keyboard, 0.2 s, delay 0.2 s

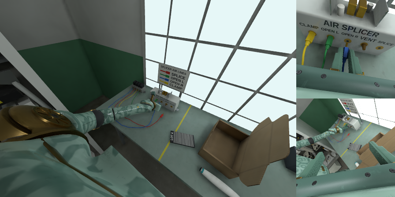R 459 168 61, -50 49 71, 86 35 36, 110. L 85 579 548, 48 58 65, 80 1 -60, 14. Base. Head 37 43. Camera 637, 0 69 73, 100 0 0

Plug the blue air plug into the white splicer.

L> d6 w7 x14
